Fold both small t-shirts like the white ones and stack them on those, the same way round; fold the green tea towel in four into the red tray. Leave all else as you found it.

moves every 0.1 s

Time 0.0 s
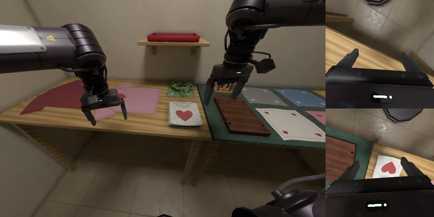C539 R557557329500600500404500471110e593492262 L450579326500600500404500472110e418501257 E483538

R499499499 L499499499
R500499499
R501499498
R503498498501500501500 L500500498
R506498498501500502500
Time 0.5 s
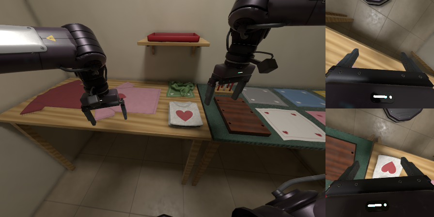C539 R558557329499600500404499471110e594492262 L450579326500600500404500472110e418501257 E483538

R509498498502500503500
R511498498502500504500
R513498498502500504500
R514499498503499505500e513507491
R515500497503498506500
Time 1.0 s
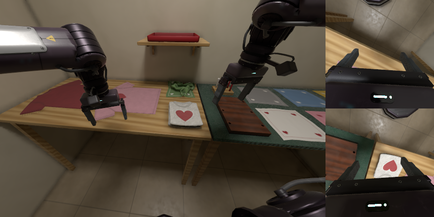C539 R565557329491599505405492470110e601496257 L450579326500600500404500472110e418501257 E483538

R516501496503498506500
R515503496503498507500
R514505496503497508500
R512507496504496509500
R509509496504495509500e521524490
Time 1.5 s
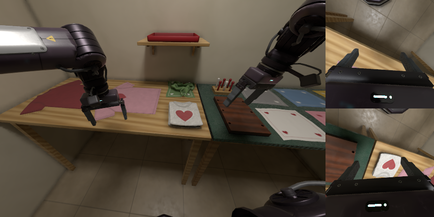C539 R573560327474596510409480464110e613507251 L449579326500600500404500472110e418501257 E483538

R506510496504493509500
R501512496505492510500 L499499499
R496514497505490511500
R491515499505488511500e517535504
R485515500506487510500e515537509
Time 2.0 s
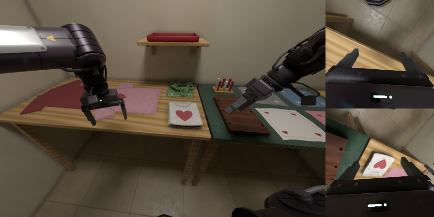C538 R572566327456589512421468447110e624524248 L449579326500600500404500472110e418501257 E483538

R478514500507485510500e513537512
R472512500508484510500e509536516
R468510500508483509500e506536521
R465509500506483509500e502533527
R462508501504483510500e499530531
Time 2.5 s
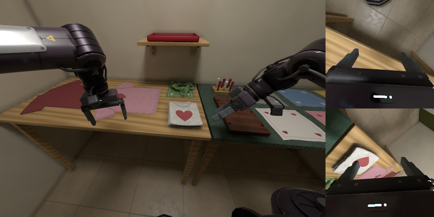C538 R554574328435576504452463420110e628544258 L449579326500600500404500472110e418501257 E483538

R461507501503484511500e495526533
R460506500501484509500
R458503499501484507500e486516538
R457504497502483505500e484510538
R457502496503483503500e482502538
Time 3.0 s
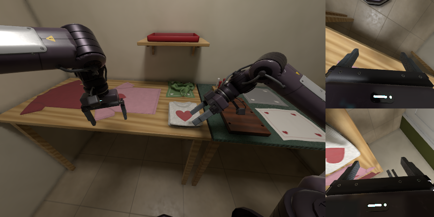C539 R532577328427566484485461409110e623554277 L449579326500600500404500472110e417501257 E483538

R459501494503483501500e479495537
R462501492504483499500e475491535
R466503491505483496500e476484533
R470504492506485494500e474478528
R474503494507486493500e474474524
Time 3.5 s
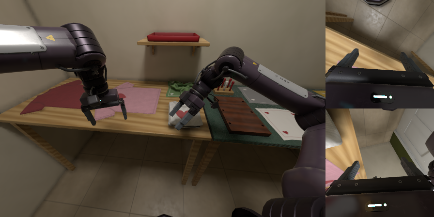C539 R513579324439573468513469406110e610547295 L449579326500600500404500472110e418501256 E483538

R480504495507487492500e473472520
R485504497508489491500e474468514
R490504500508490490500e474468511
R495503503509491489500e474467507
R499503505509493488500e475466503
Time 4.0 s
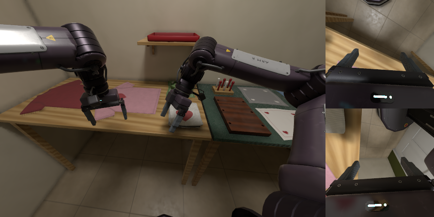C539 R507581325459586469527479406110e597530302 L450579326500600500404500472110e418501256 E483538

R502501507509495488500e477466499
R506499509509496489500e478467495
R509497511509497489500e479470493
R511494513509498490500e480473492
R512493513509498490500e482474490
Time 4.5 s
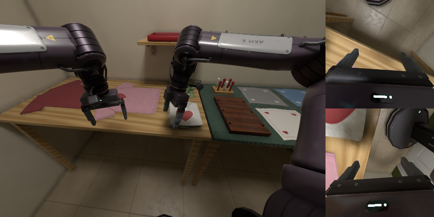C539 R512580332482597483530489405110e586513298 L450579326500600500404500472110e418501256 E483538

R512492512508499491500e483477490
R512491512508500492500e485480489
R513491511507500493500e487482489
R512490509506501494500e488485491
R510491507505501495500e490488493
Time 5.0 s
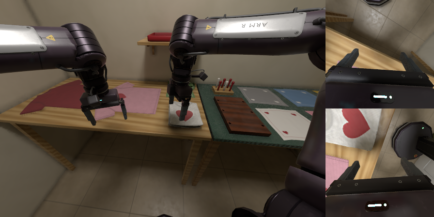C539 R518576338494600495529497404110e580502292 L450579326500600500404500472110e418501256 E483538

R508493506504501496500e491491494
R507494505503500497500
R504495502502500497500
R502497500
hold
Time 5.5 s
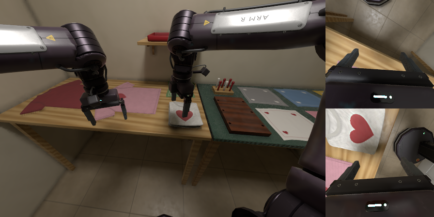C539 R521573340500600500528500404110e577498289 L450579326500600500404500472110e418501256 E483538

hold
hold
hold
hold
R500499497
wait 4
L500500499
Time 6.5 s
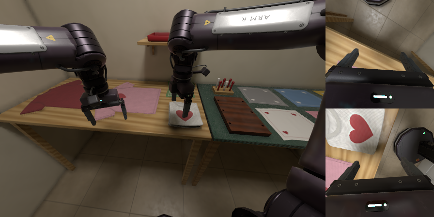C539 R521573340500600500528500404110e578498289 L450579326500600500404500472110e418501256 E483538

R499500499e499497502 Le499499503
Re499495503
Re500495504 Le498496504
Re501495505 Le497495504
Re501494506 Le497494505
